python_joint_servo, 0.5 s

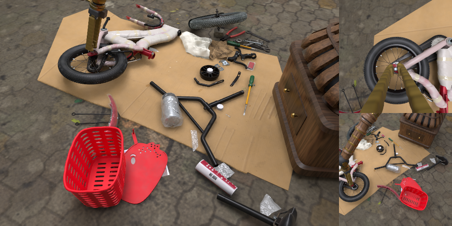R joints 17 100 24 10 39 -7, 1222 -342 190, 30 1 -95, -27 -96 -10, 13. Camera 759 865 1033, 3 -67 -74, -100 -6 1
arm.servo_j([0.304, 1.750, 0.424, 0.166, 0.687, -0.129])
arm.gripper.move(0.013)

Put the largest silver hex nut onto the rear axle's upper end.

arm.servo_j([0.303, 1.762, 0.407, 0.163, 0.692, -0.125])
arm.gripper.move(0.011)
